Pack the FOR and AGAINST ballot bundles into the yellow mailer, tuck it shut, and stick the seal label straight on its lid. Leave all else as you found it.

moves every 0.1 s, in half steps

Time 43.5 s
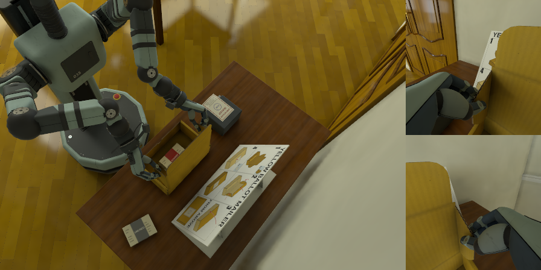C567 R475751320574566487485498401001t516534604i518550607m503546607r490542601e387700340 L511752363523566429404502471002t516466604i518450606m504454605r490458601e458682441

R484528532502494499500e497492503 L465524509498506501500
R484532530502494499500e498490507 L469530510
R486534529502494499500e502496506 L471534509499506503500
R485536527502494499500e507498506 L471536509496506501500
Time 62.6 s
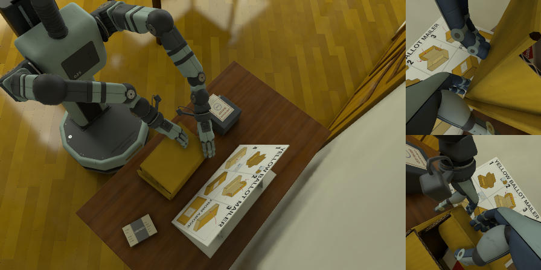C567 R491769359523596488586474456048t513512605i518572605m504574605r490582602e402691363 L516782357507596473476528593081t512510603i518413605m503410606r490410602e474701437

R490512506508500514500r500499500 Li500503501
Li500502501
Rm500493500 Li500502501
hold
R493508503503498507500t500504500i500496500m500495500 Lt500499501i500502501m500502500r500502500
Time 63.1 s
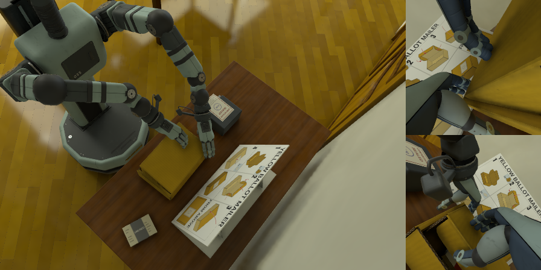C567 R491770360519598490587479455052t513510604i518574605m503576605r490581602e402691363 L516782357507596474476527593081t512510603i518412605m503410606r490410602e474701437

R491512504509496518500t500501500i500499500m500498500 Lt500495501i500501500m500505499r500506500
R489516504516494530500t499500500i500501500m501500500 L498502501t500492501m500509500r500509500
R493518503518496536500t499501500m500499500r500501500 Lt500495501i500501500m500505500r500505500
R496520501516498537500t499502500i500499500m500499500r500502500 L499502503m500505500r500505500
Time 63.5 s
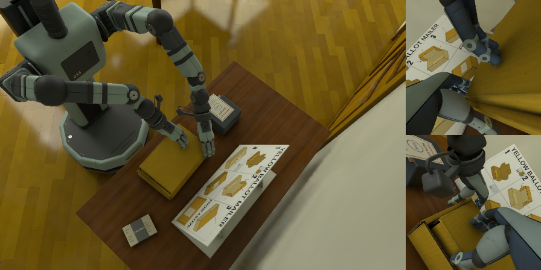C567 R489771360503600499590497457062t514503605i518577605m503580605r490581602e403693363 L516782357507596474476527593077t512505604i517412605m503418605r490418602e474701437

R498522501513498527500i500499500 Lm500504500r500503500
R498522501508500516500t499502500i500502500m500500501r500504500 L501498504
Rt500493500i500506500m500505501r500506500 L507480506
R493502503t500492500i500504500m500507501 L511460513
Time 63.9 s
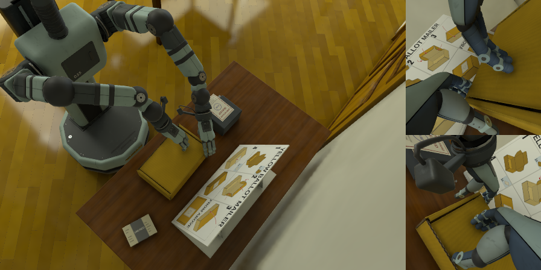C567 R489774360491599505590510457058t513507605i518577605m503579604r490584602e406696365 L517781357507596474476527593074t512504605i517414605m503421605r490420602e474700438

R494482502501498504500t500493500m500508501r500502500 L512448532i500501500m500501500
R494458500r500499500 L509448552t500494501i500504501m500503500
R480440493500502500500m500501500r500497500 L505450567t500499500i501499500m500499500
R460438479499504496500m500497500r500497500e459468482 L499452575500498500500t500497500i501499499m500499500
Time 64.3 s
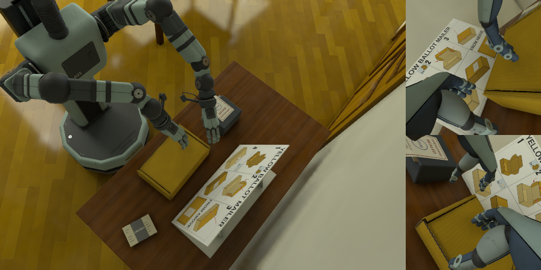C567 R487767359490599505590512457072t513499605i518580605m503586606r490587602e403691365 L520770368507596474476527593067t513501605i517420607m503423605r490420602e472692447

R435452461496504495500m500495500r500497500e440466461 L493454582503490501500
R416470449495506493500r500497500 L486456585505484502500i500500499
R410476445495506491500m500496500r500497500 L481458589506476504500i500503499
R410478445497506493500m500498500r500497500 L477462595506472504500t500498500i500501500m500501500
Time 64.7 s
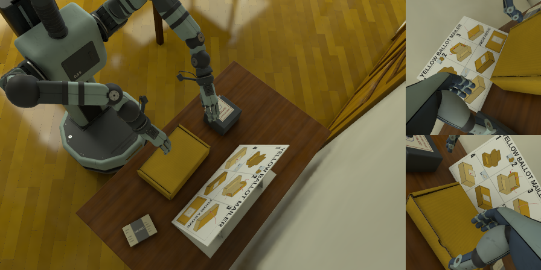C567 R471758349495600502588505453069t513499605i518580605m503581605r490583602e386683356 L518760387508597478464524590068t512500605i518419606m503421605r490420602e464679459

R411476447497506493500 L475462596506470504500t501486501i500507501m500505500
R411476447495506493500r500498500 L475462596508470503500t500500499i500501500m500500499
R410478445495506493500 L477462595508470505500t500496500i500505500m500501500
R410478445495508491500 L479464594508470505500t500507499i500498499m500497500e415468503
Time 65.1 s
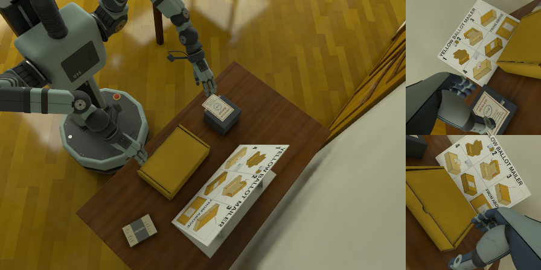C567 R454754339500600499587499450069t513499605i518580605m503580605r490581602e365680348 L514753406510598483446520582059t513494605i518423606m503424605r490420602e449668470

R413478446495508491500 L481468584508472503500e405480444
R412478444495506493500 L484472569505478502500e419494424
R411478442495506493500e399538471 L489482539503488501500i500499500e459502449
R413478448495506493500e401562461 Lt500501500
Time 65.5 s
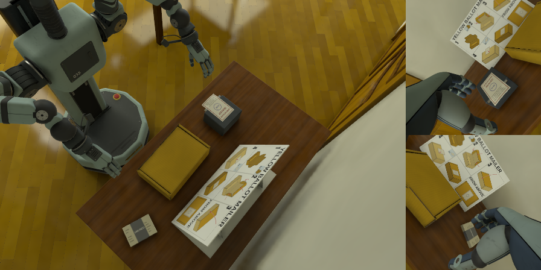C567 R432749325508600495583491445069t513499605i518580605m503580605r490580602e342685342 L510745423511599489430515570066t513499605i518421605m503421605r490420602e432666459

R425480456495506493500e415572464
R438484466496504495500e436566473
R462488480e466540485
hold
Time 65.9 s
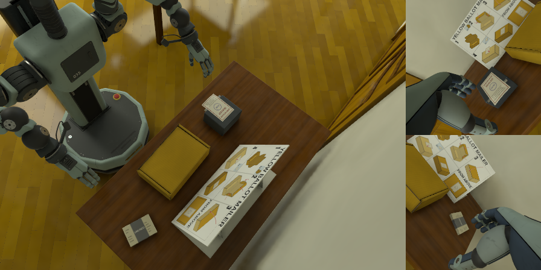C567 R420746317512599492581486443069t513499605i518580605m503580605r490580602e327699336 L510746424510599490430515570066t513500605i518421605m503421605r490420602e432666459

hold
hold
hold
hold
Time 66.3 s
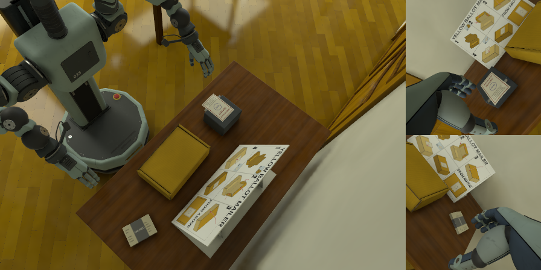C567 R420746316511599492581486443069t513499605i518580605m503580605r490580602e327699336 L510746424510599490430515570066t513500605i518421605m503421605r490420602e432666459

B501496500
B502485499
B504471498
B507459497
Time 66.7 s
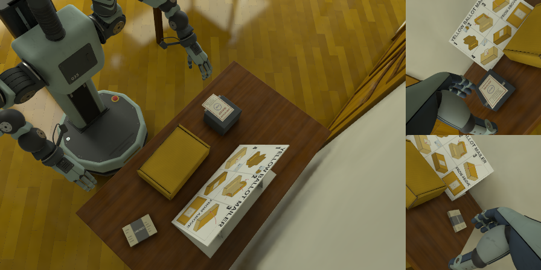C567 R417745312511599492581486443069t513499605i518580605m503580605r490580602e323699331 L507746419510599489430515570066t513500605i518421605m503421605r490420602e429666453

B508452496
B508451496
B507457497
B505469498
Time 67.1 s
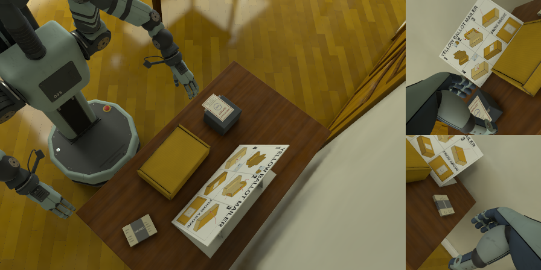C567 R403746291511599493580486442069t513499605i518580605m503580605r490580602e311699314 L495745397511599490431515571066t513500605i518421605m503421605r490420602e418666435

B502484499
hold
hold
hold
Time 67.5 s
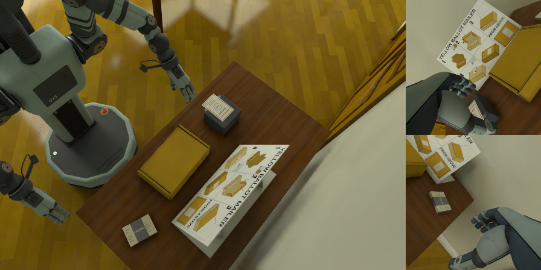C567 R401745289511599492580486442069t513499605i518580605m503580605r490580602e309698311 L493746395510599489431515571066t513500605i518421605m503421605r490420602e417666432

hold
hold
hold
hold
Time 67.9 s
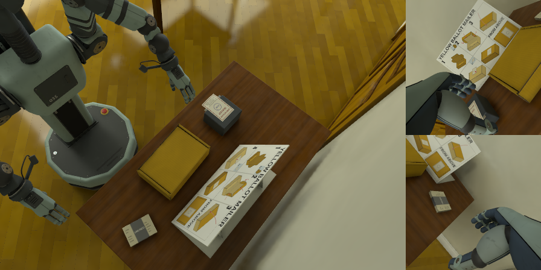C567 R401746289511599492580486442069t513499605i518580605m503580605r490580602e309699310 L493746394510599490431515571066t513500605i518421605m503421605r490420602e416666431

hold
hold
L501500504499500498500
L518510519493500492500e524504495
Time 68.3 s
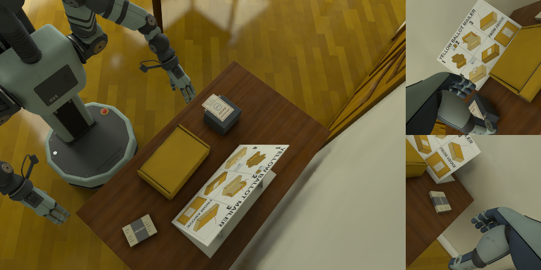C567 R401746289511599492580486442069t513499605i518580605m503580605r490580602e309699310 L493746395510599489431515571066t513500605i518421605m503421605r490420602e416666431

L535522536483498483500e549512494
L550530547476498477500e578520502
L560532554473500474500e605530515
L561534558470500473500e618540544
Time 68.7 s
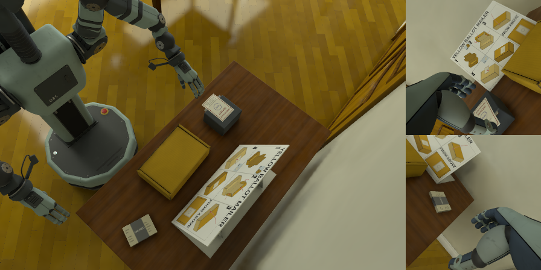C567 R401746289511599492580486442069t513499605i518580605m503580605r490580602e309699310 L504751403526593474435537567066t513500605i518421605m503421605r490420602e432670432

L560534556470498473500e617548581
L552530551475498475500
L541524540482498481500
L521514522489498489500
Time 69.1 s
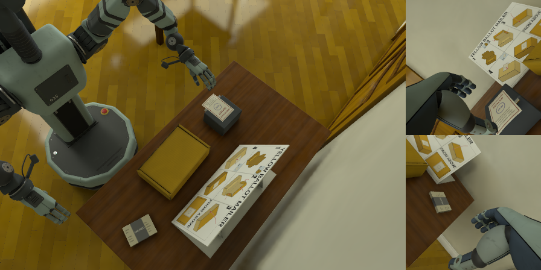C567 R401746289511599492580486442069t513499605i518580605m503580605r490580602e309699310 L515757412541582459443558558066t513500605i518421605m503421605r490420602e453680450

hold
hold
hold
hold
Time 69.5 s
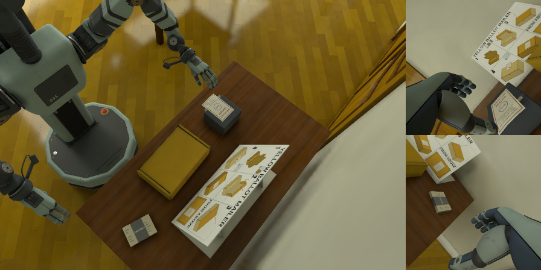C567 R401746289511599492580486442069t513499605i518580605m503580605r490580602e309699310 L517758414544579457444561556066t513500605i518421605m503421605r490420602e455682452

hold
L502516499487502505500t500497500i500504500m500504500r500504500
L505534496476502509500t500496500i500505500m500505500r500505500
L509544496473502513500t500496500i500505500m500505500r500505500e547560555
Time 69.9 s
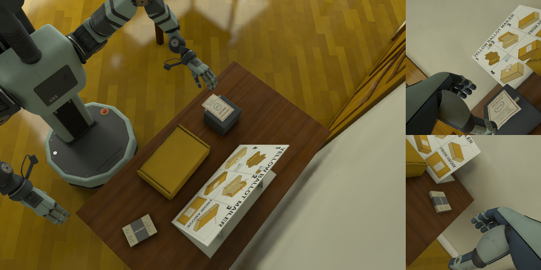C567 R401746289511599492580486442069t513499605i518580605m503580605r490580602e309699310 L517762413540576449442564551061t513498605i518424605m503424605r490423602e459687456

L509544495473502513500t500496500i500505500m500505500r500505500e540566564
L504540494472502511500t500496500i500505500m500505500r500505500e536570559
L504540494474500510500t500496500i500505500m500505500r500505500e531574557
L508536493476500511500t500496500i500505500m500505500r499505500e522572551
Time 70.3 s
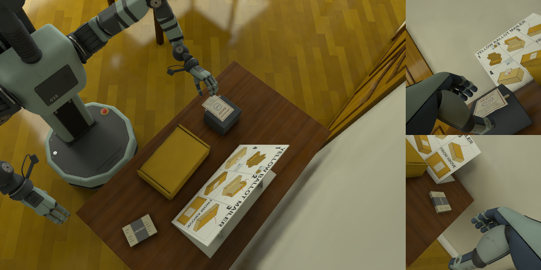C567 R401745289511599492580486442069t513499605i518580605m503580605r490580602e309699310 L519770411534569436437567539052t513494605i518429605m503429605r490428602e467702470

L513530490482502509500t500496500i500505500m500505500r499505500e517562534
L516520485489500504500t500496500i500505500m500505500r500505500
L516510485t500496500i500505500m500505500r500505500
L507504491t500496500i500505500m500505500r500505500
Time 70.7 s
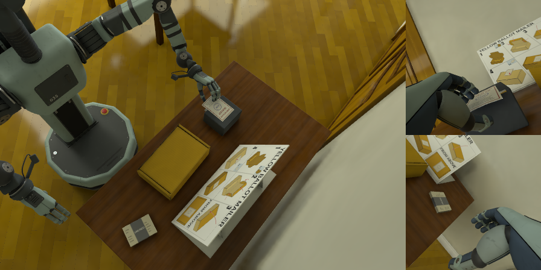C567 R401746289511599492580486442069t513499605i518580605m503580605r490580602e309699310 L523776408530562428434568531041t513489605i518436605m503436605r489435602e470712474

L501498497t500496500i500505500m500505500r500505500
L498498501t500495500i500505500m500505500r500505500
Lt500495500i500505500m500505500r500505500
Lt500495500i500505500m500505500r500505500
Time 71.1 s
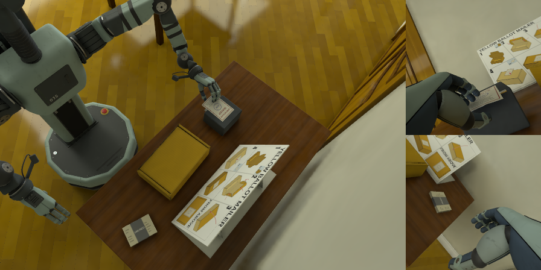C567 R401746289511599492580486442069t513499605i518580605m503580605r490580602e309699310 L523776407530562428434568531030t513484605i518442605m503442605r489441602e470712474

Lt500495500i500505500m500505500r500505500
Lt500495500i500505500m500505500r500499500
Lt500495500i500505500m500505500r500499500
L498498501t500495500i500505500m500501500
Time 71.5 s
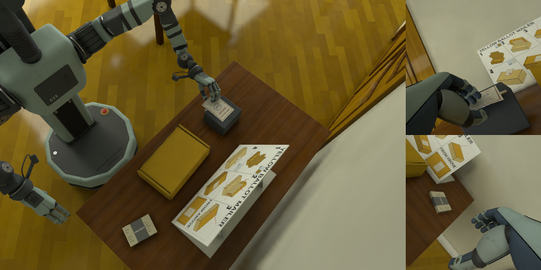C567 R401746289511599492580486442069t513499605i518580605m503580605r490580602e309699310 L523776407530562428434568531019t513479605i518448605m503446606r489441602e470712474

Lt499495500i500505500
L497496499t499495500i500505500m500500499
L498494501t500495500i500506500
L498492501t500494500i500506500
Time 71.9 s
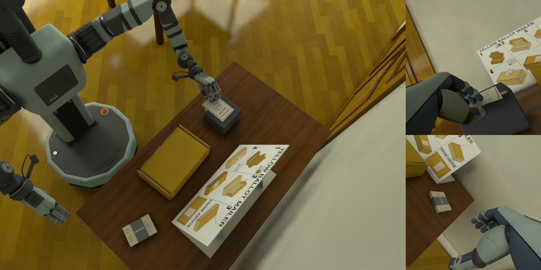C567 R401746289511599492580486442069t513499605i518580605m503580605r490580602e309699310 L523776407530563428434568531011t512473605i518454606m504447605r489441602e470711474

Lt500494500
Lt500495499
Lt500494499
hold
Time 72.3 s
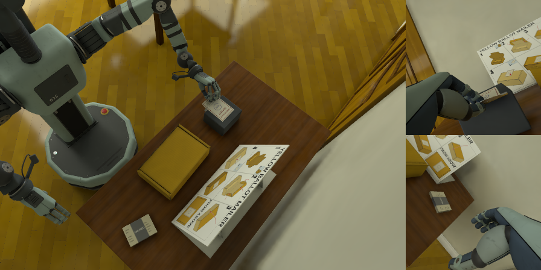C567 R401746289511599492580486442069t513499605i518580605m503580605r490580602e309699310 L523775407530563428434568531004t513468604i518457606m504446605r489441602e470711474

Lt501489496i499509497m500503499r500502499
L498496501t502481492i498515494m500505498r500503499
L500486500t503475487i498519491m500507497r500504499
L501476497
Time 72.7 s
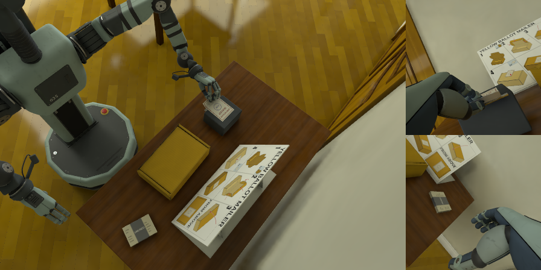C567 R401746289511599492580486442069t513499605i518580605m503580605r490580602e309699310 L523775407530563428434568531000t513465604i519457606m504450604r489443602e470710473

L506468493t503474486i496520489m500505498r501503500
L512460491i497522489
L513456489r500503500
L513450489t505474486
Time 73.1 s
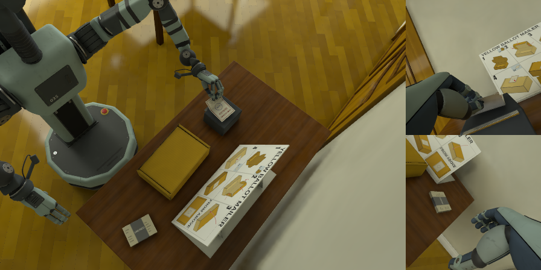C567 R401746289511599492580486442069t513499605i518580605m503580605r490580602e309699310 L526767405530563428434568531000t511464603i518459605m503452603r490447601e468704471

L515456488t504481491i498516492m500502499
L516458485t505482492i498515493m500502500r500501500
L515460483r500501500
L514456486m500503499
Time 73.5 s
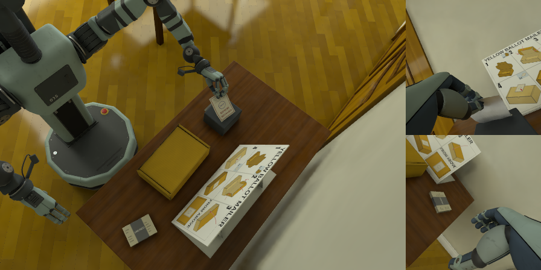C567 R401746289511599492580486442069t513499605i518580605m503580605r490580602e309699310 L530758402530563428434568532000t511464604i518459605m503451604r490448601e465698468

L508452493
L502448499
L497446503
L494448502
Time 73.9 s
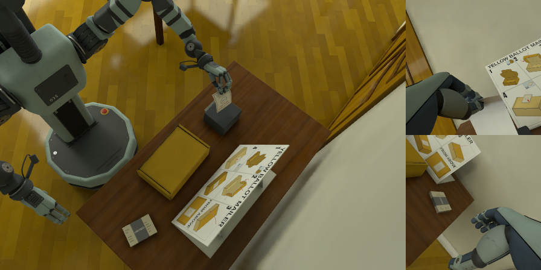C567 R401746289511599492580486442069t513499605i518580605m503580605r490580602e309699310 L531747401530563428434568531000t511464604i518459605m503451604r490449601e460690467

L494468502
hold
hold
hold
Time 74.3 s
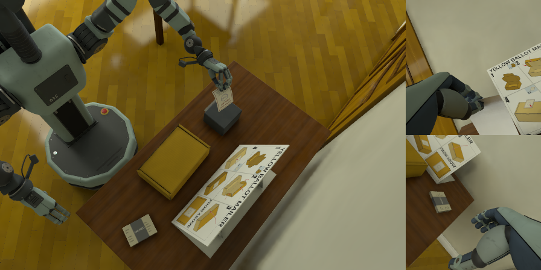C567 R401746289511599492580486442069t513499605i518580605m503580605r490580602e309699310 L531743401530563428434568532000t511464604i518459605m503451604r490449601e458688467

L480500471498498501500
L459502439499494503500t506482492m501504498r500501500
L447502420500492504500
L444502412500490504500
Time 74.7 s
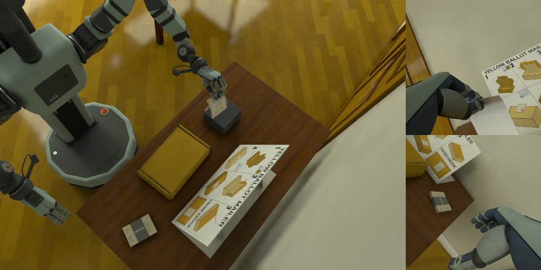C567 R401746289511599492580486442069t513499605i518580605m503580605r490580602e309699310 L524743390532563429431567528000t512464604i518459605m504452603r490449601e456684460

L443502408499490503500
L441502409499490503500
L442502411500490504500
L444502410500490504500
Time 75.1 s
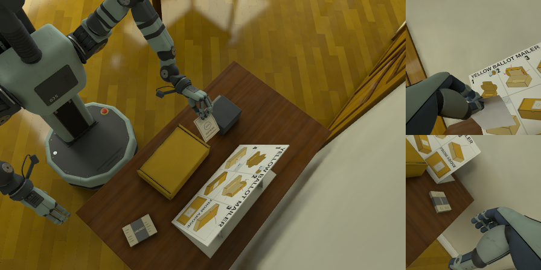C567 R401746289511599492580486442069t513499605i518580605m503580605r490580602e309699310 L512745369535563431427565523000t512464604i518459605m504452603r490450601e451678444

L443504408498490505500
L444504410498488505500t507482492r500501500
L445500414500488504500t507481491
L446500416500488504500t507478489i498517492m500505498r500502500
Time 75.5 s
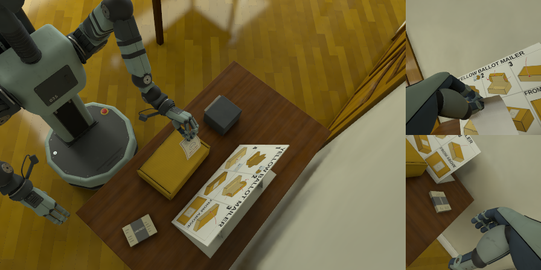C567 R401746289511599492580486442069t513499605i518580605m503580605r490580602e309699310 L499746348538564433424562517000t512464604i518459605m504452603r490450601e444678426

L451500424497488503500t507479490i498516492
L461500438497490503500t507481491
L478500466t507482492i498515493m499503498r500501500
hold
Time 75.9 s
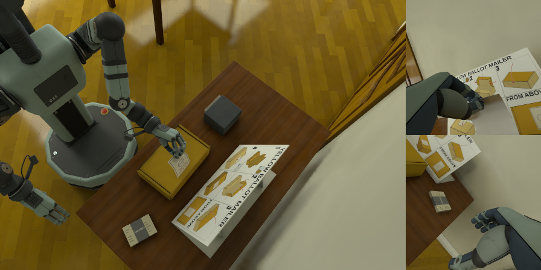C567 R401746289511599492580486442069t513499605i518580605m503580605r490580602e309699310 L491747334540564435421561511000t512464604i518459605m504452603r490452601e439682412

Li498515493r500501500
hold
L499500503
hold
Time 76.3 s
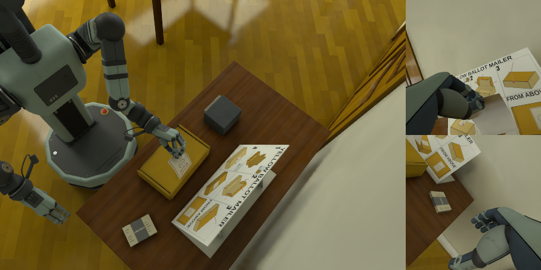C567 R401746289511599492580486442069t513499605i518580605m503580605r490580602e309699310 L491747335540564435421561511000t513464604i519459605m503452603r490453601e439682412

L497504503
L493514509501502497500
L490522513503504497500
L489522511501504497500
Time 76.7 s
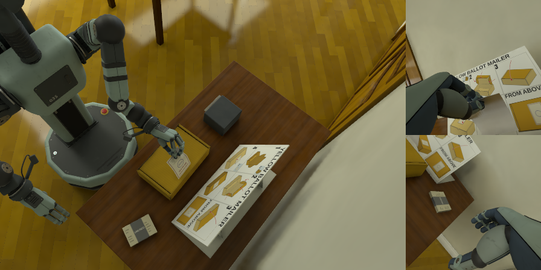C567 R401746289511599492580486442069t513499605i518580605m503580605r490580602e309699310 L489750336540564435422562513000t513464604i519459605m503452603r490453601e439683411

L489524511501504497500
L489524511
L487522511502502499500
L484522513505502502500
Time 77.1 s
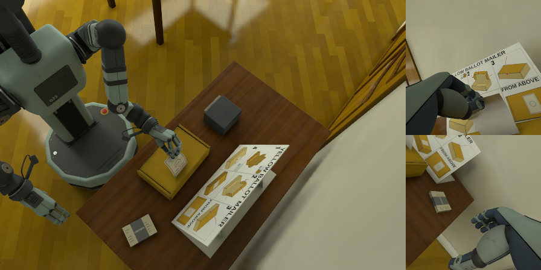C567 R401746289511599492580486442069t513499605i518580605m503580605r490580602e309699310 L487754337540565435423562515000t513464604i519459605m503452603r490453601e440685408

L481522516507500508500
L479522519509500512500
L481522518509500512500
L482524515509500512500
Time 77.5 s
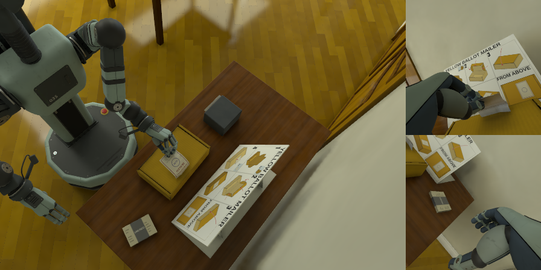C567 R401746289511599492580486442069t513499605i518580605m503580605r490580602e309699310 L483760340535571439420557519000t513464604i519459605m503452603r490453601e440684409

L484526513510500513500
L485528512510500513500
L487530511507500512500
L489530511509500512500
